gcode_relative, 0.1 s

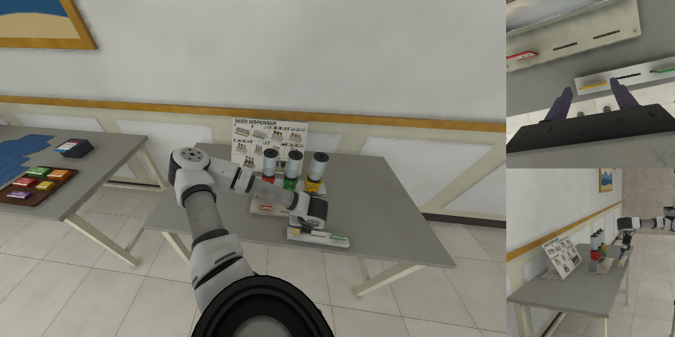R 604 -137 88, 30 -1 -95, -3 -100 1, 70. Base. Head 7 44. Camera 252 10 719, 72 9 -69, 12 -99 0

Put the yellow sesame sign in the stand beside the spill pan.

G4 P0
